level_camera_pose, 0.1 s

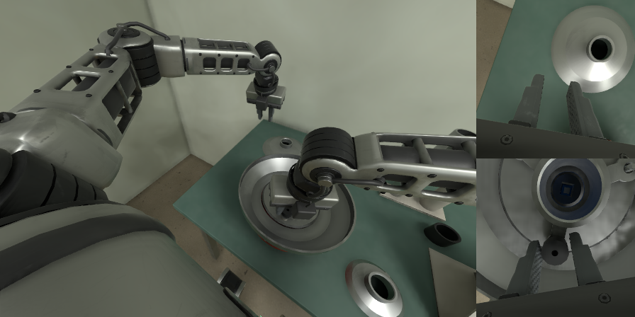R 119 354 181, 1 99 14, 100 0 -7, 31. L 99 300 516, 15 94 31, 91 0 -42, 27. Base. Head 35 45. Camera 489, 0 71 71, 100 0 0
R530589295501599514600500493031 L525575379515594531591500458027 B500500500 E500500

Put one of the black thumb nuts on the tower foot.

R530589295501599514600500493041
